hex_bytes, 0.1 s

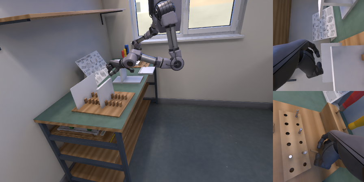R -77 594 1970, 17 97 16, -86 23 -46, 7, tips 15 31 109, 22 62 110, 5 43 74, -11 40 66, -27 38 59. L -257 392 1049, -79 57 -21, 39 21 -90, 6, tips 16 -31 108, 22 -62 110, 5 -43 74, -11 -40 66, -27 -38 59. Base. Camera 1417, -5 47 88, 99 11 0

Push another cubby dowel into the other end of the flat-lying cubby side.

80080D833800800800ED2800800800800800800800800800800800800800800800800800800800800800EDF800800800800800800800800800800800800800800800800800800
